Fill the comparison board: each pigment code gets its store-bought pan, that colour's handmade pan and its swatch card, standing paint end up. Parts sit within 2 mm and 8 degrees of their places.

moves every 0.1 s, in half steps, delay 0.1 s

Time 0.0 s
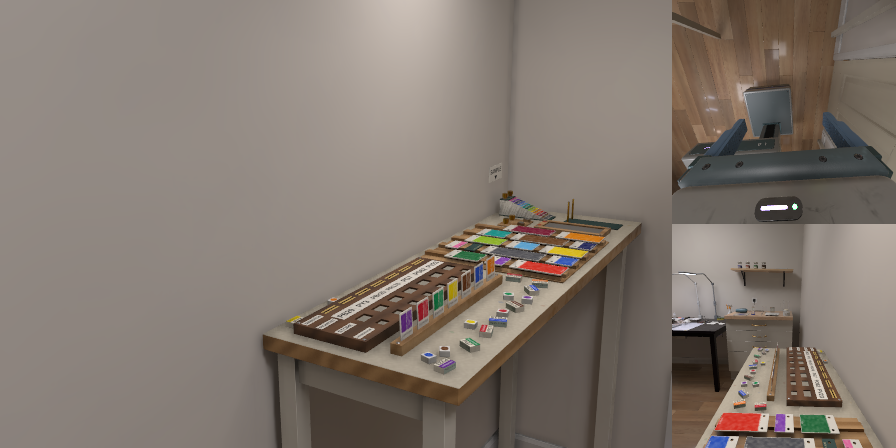C515 R685570585500600500552500586110e726472517

hold
B503500503
B511500512
B523501525
B534501539
B544502548
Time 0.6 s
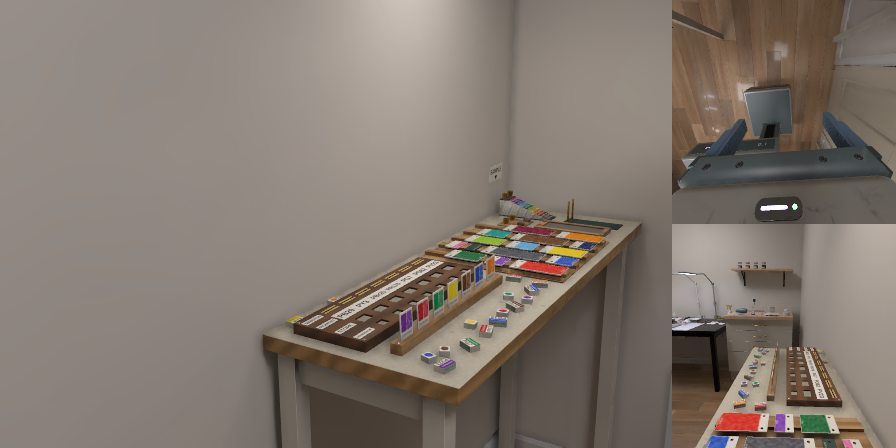C515 R676570585499600500548500588110e722472518

R497500500 B553503556
B560504564
B564504569
R499500498 B567504571
B568505572
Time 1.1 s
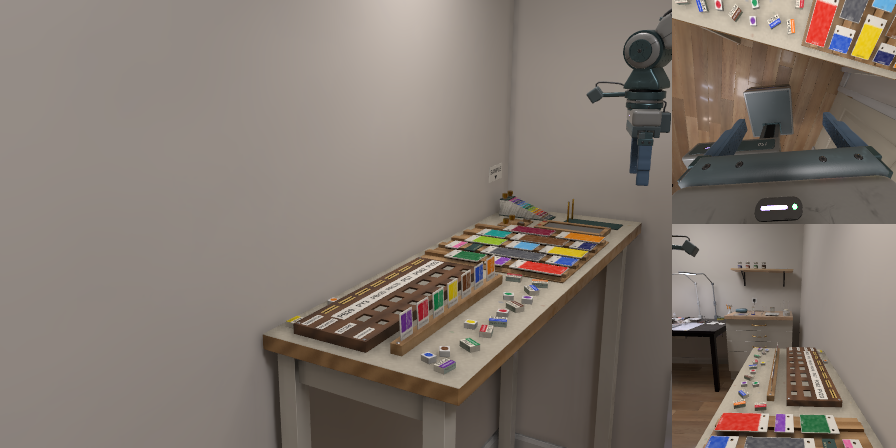C515 R631570581500600500527500596110e693472525

B567505572
R499500498 B564504568
B559504561
B552503555
B543502546
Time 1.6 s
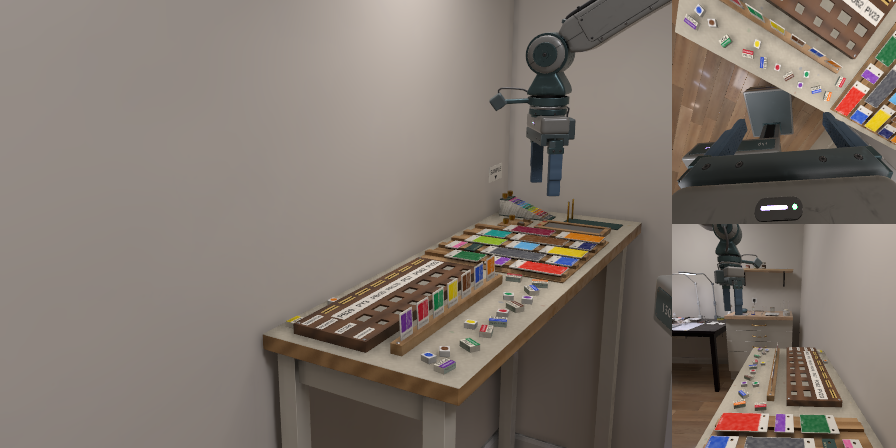C515 R584570564500600500501500600110e657472526

B533502533
R504500502 B522501523
B511501511
hold
R502498503
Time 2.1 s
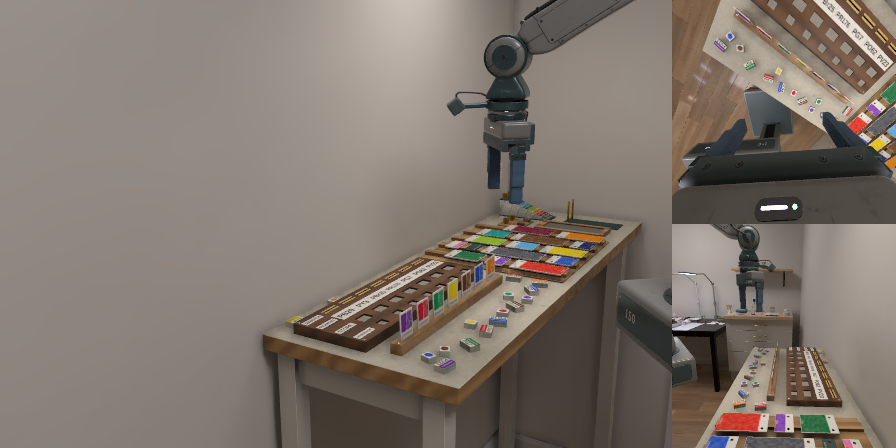C515 R567570555500600500492500600110e641472523

hold
hold
hold
hold
R499508498500502500460 B500500500
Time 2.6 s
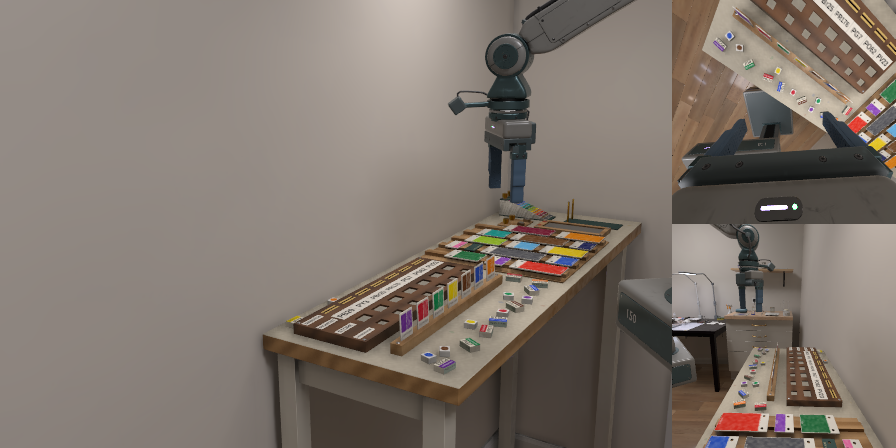C515 R568570555500600500492500600110e641472523

R496520495500506500460
R490546487500512500460
R486572481500518500466
R482590476500520500500
R481594474500522500500
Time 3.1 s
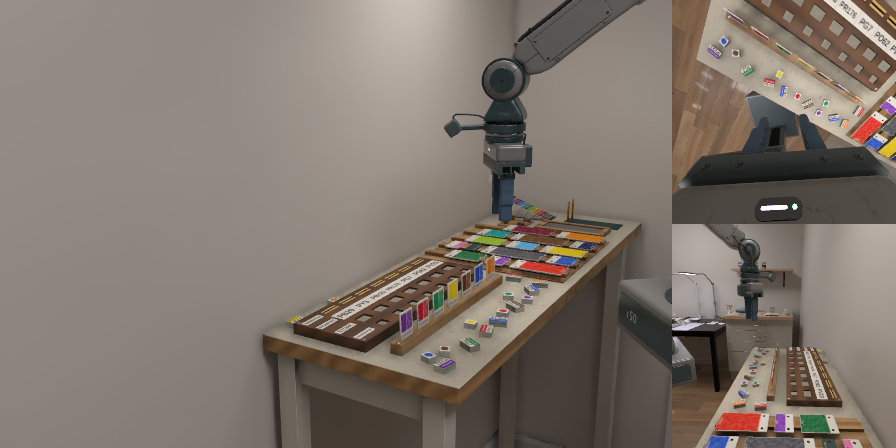C515 R566582552500600500502500600044e635473524

R481596474500524500500
R481596474500524500500
R481596474500524500500
R481596474500522500500
R484592479498520501500
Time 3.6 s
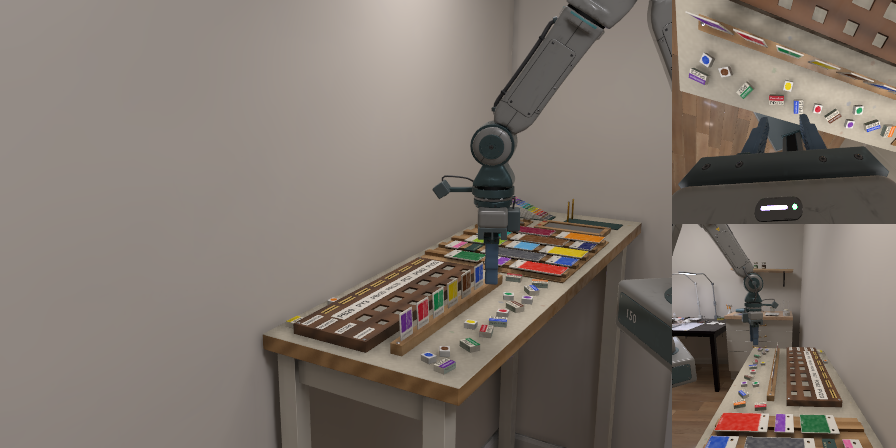C515 R561607545501600500524500597044e615478528

R489582486500514503500
R496556491501508502500
R499530496
R500512500
hold
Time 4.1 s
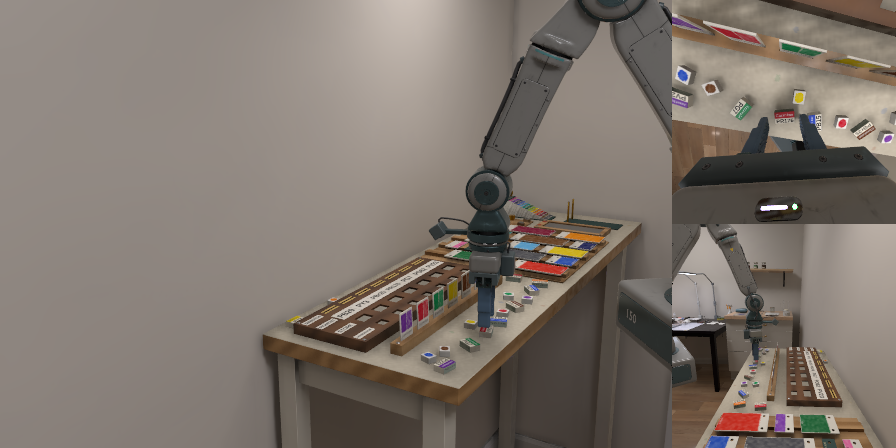C515 R559623542500600501532499595044e599486529

R500500500
hold
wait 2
R500506500
R502514499
R503518500
